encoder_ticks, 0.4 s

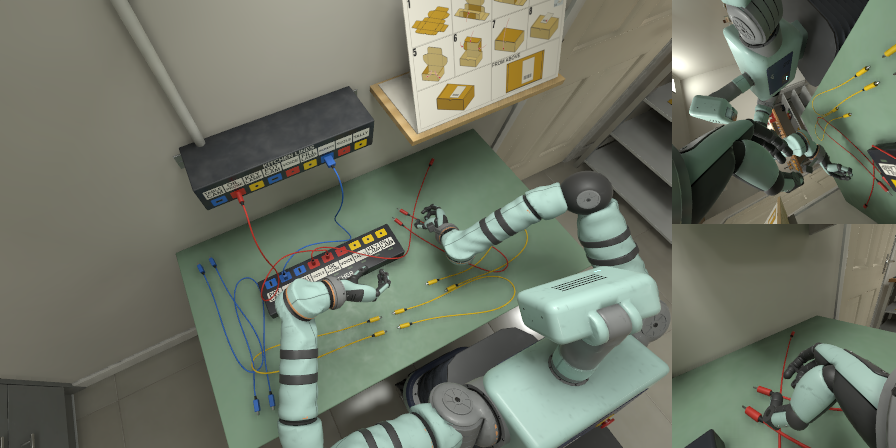R joints 146 30 -124 110 -142 80 -5, 605 -3 891, 63 42 -65, 52 -85 -5, 13, tips 15 21 91, 14 58 91, 5 36 63. L joints 78 110 -40 107 -32 88 15, 456 252 1077, 56 -66 -50, 77 64 0, 23, tips 12 -21 105, 18 -57 105, 3 -57 105. Torso joints 106. Base. Camera 249 417 1806, 43 -18 -88, -43 -90 -3
3714,2390,638,3304,428,2963,1995,13,15,21,91,14,58,91,5,36,63,2937,3305,1588,3264,1685,3045,2213,23,12,-21,105,18,-57,105,3,-57,105,106,0,0,2048

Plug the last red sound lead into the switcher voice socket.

3688,2344,612,3276,407,2964,1998,13,14,21,91,14,58,91,5,36,62,2939,3306,1589,3265,1686,3045,2215,23,13,-21,105,18,-57,105,3,-58,105,105,0,0,2048
